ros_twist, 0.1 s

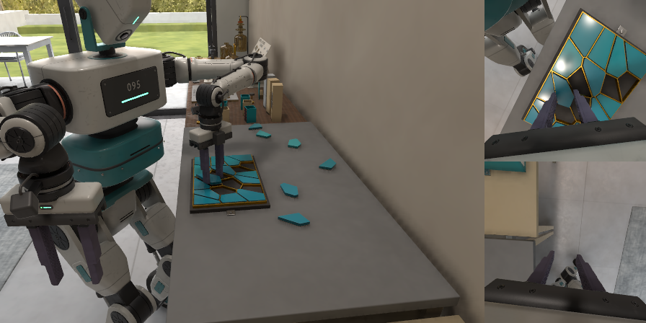R 390 -421 142, 0 0 -100, -86 -50 0, 55. L 309 120 42, 0 0 -100, 28 96 0, 42. Base. Camera 838 -666 568, -42 79 -45, 88 47 0

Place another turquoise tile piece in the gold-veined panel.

right_twist: {linear: {x: 0.000, y: 0.000, z: 0.000}, angular: {x: 0.00, y: 0.00, z: 0.00}}
right_gripper: {position: 0.055}
left_twist: {linear: {x: 0.000, y: 0.000, z: -0.011}, angular: {x: 0.00, y: 0.00, z: 0.00}}
left_gripper: {position: 0.057}
cmd_vel: {linear: {x: 0.000, y: 0.000}, angular: {z: 0.00}}
